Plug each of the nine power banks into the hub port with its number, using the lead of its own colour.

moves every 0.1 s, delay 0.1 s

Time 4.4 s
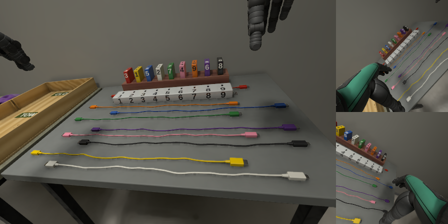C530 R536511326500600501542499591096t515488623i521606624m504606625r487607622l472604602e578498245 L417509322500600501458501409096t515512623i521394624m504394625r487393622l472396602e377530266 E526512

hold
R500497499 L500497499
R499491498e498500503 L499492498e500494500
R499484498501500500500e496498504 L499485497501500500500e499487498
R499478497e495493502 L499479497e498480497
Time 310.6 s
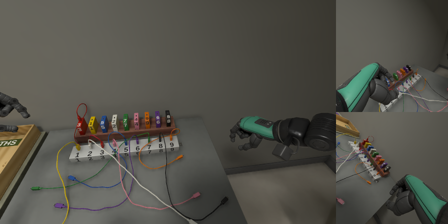C540 R557605332491598518445480581008t515530624i515563625m506544574r490540566l479539560e626529246 L410566323557582511478528406013t515473624i515433626m506456574r490460566l478461560e387581228 E492540

R493533488508501483500
R493534488508501482500
R492534487508501482500
R492534487508500482500
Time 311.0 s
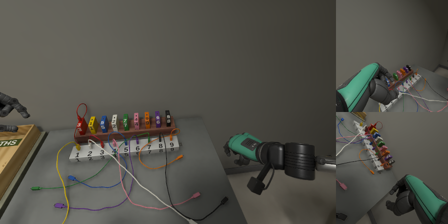C540 R555617328512596527443485581008t515530624i515563625m506544574r490540566l479539560e626536251 L410566323557582511478528406013t515473624i515433626m506456574r490460566l478461560e387581228 E492540

R492535486508500483500
R493535486508500483500
R494535484508500482500
R494536481508500482500
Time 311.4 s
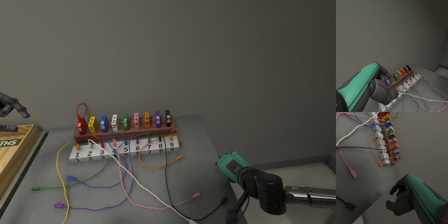C540 R552633322538585537440491580008t515530624i515563625m506544574r490540566l479539560e620556260 L410566323557582511478528406013t515473624i515433626m506456574r490460566l478461560e387581228 E492540

R494538477508501483500
R495539473508501483500
R497535474506500486500
R498526481504500490500e483525501
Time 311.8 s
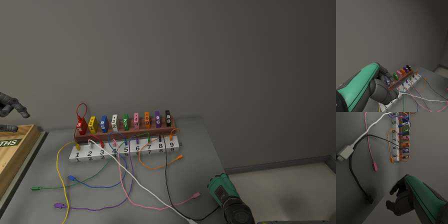C540 R551647314555571544440497580008t515530624i515563625m506544574r490540566l479539560e613570262 L410566323557582511478528406013t515473624i515433626m506456574r490460566l478461560e387581227 E492540

R499516490503500494500
R500508497
hold
hold
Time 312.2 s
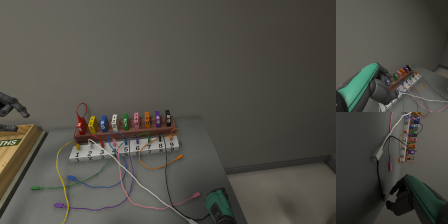C540 R551654309562562547440499580008t515530624i515563625m506544574r490540566l479539560e608577262 L410566323557582511478528406013t515473624i515433626m506456574r490460566l478461560e387580228 E492540

hold
R500503499499500500500
R501508498
R501510498
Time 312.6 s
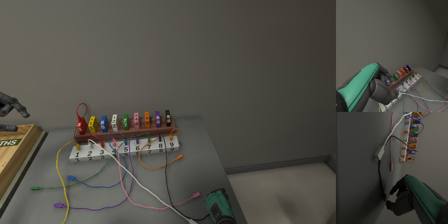C540 R551655309562563547440500580008t515530624i515563625m506544574r490540566l479539560e608577262 L410566323557582511478528406013t515473624i515433626m506456574r490460566l478461560e387581228 E492540

R501510499
R500509500
R500508500
hold
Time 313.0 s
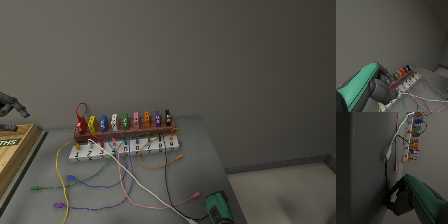C540 R551659309562563547440500580008t515530624i515562625m506544574r490540566l479539560e607579261 L410566323557582511478528406013t515473624i515433626m506456574r490460566l478461560e387581228 E492540

Rt501501500
Rt501506499i501496499m500500499r500500499l500500499
Rt502512497i502491497m500500497r500500497l501500497
Rt502515496i502487496
